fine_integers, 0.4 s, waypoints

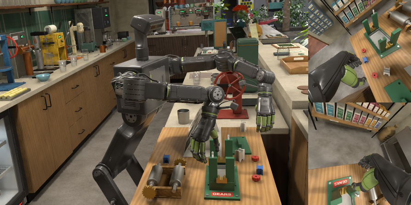R 485 -342 204, 14 16 -98, -33 -92 -20, 64, tips 15 7 124, 21 86 126, 4 86 125, -12 87 122, -28 88 109. L 582 36 190, -16 17 -97, -31 93 21, 44, tips 15 -17 124, 21 -76 125, 4 -76 125, -13 -77 122, -28 -79 109. Base. Camera 885 -1451 767, -47 84 -28, 88 47 -7
48533,-34157,20437,-29093,5221,-1676,6364,1491,745,12426,2090,8606,12569,417,8613,12542,-1217,8739,12204,-2758,8755,10920,58226,3621,19004,4979,-29530,-2965,4417,1455,-1716,12446,2109,-7640,12504,410,-7626,12526,-1261,-7700,12178,-2779,-7903,10900,0,0,0

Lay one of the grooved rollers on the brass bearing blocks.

34627,-32976,15551,-28028,12448,-1132,6444,1500,694,12423,2086,8639,12567,421,8647,12543,-1213,8773,12203,-2760,8909,10920,58230,3609,19000,4984,-29532,-2989,4400,1468,-1710,12448,2107,-7646,12501,409,-7619,12495,-1282,-7699,12199,-2757,-7857,10874,-11,-31,-1
